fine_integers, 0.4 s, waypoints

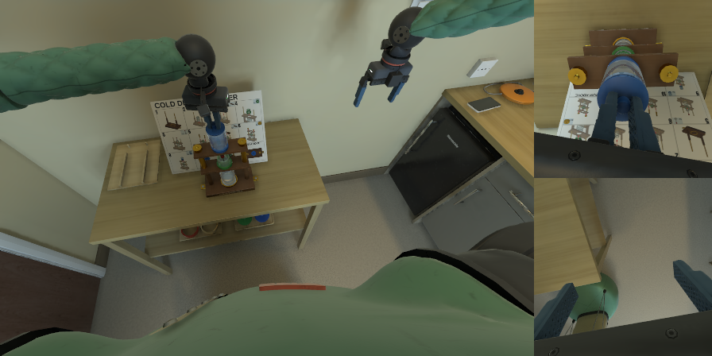R 662 -476 338, 0 0 -100, 0 -100 0, 110. L 656 42 333, 6 -1 -100, 26 96 1, 14. Base. Camera 133 -17 808, 54 -11 -84, -19 -98 0
66196,-47571,33843,-31387,-4,21,11000,65610,4171,33313,4112,30561,-2,1436,0,0,0

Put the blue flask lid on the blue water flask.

66186,-47589,33840,-31392,-6,21,11000,65578,4117,32522,4110,30557,-3,0,-1,1,-2
